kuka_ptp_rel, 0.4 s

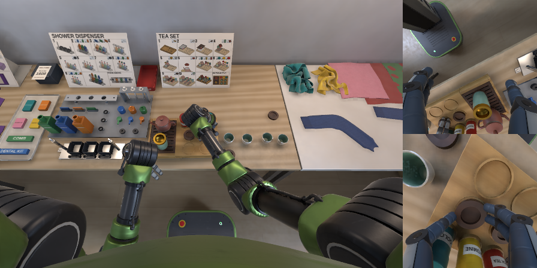R joints -31 17 76 -39 -88 -97, 543 -24 856, -1 0 -100, -61 79 1, 48, tips 0 -33 145, 12 32 146, -12 33 146. L joints -13 -22 136 -37 -95 -122, 341 232 967, 0 0 -100, 57 82 0, 126, tips 0 75 145, 12 -74 146, -12 -74 146. Torso joints 707. Base. Head 0 62. Camera 97 1 1694, 47 0 -88, 0 -100 0

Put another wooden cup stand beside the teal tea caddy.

R: PTP_REL {A1 -0.05, A2 0.02, A3 -0.16, A4 -0.01, A5 0.08, A6 0.13}
R: GRIP(58.4)
R: SET_thumb({thumb_x 0.0, thumb_y -17.0, thumb_z 2.3})
R: SET_index({index_x 0.0, index_y 14.8, index_z 2.1})
R: SET_middle({middle_x 0.0, middle_y 15.8, middle_z 2.1})
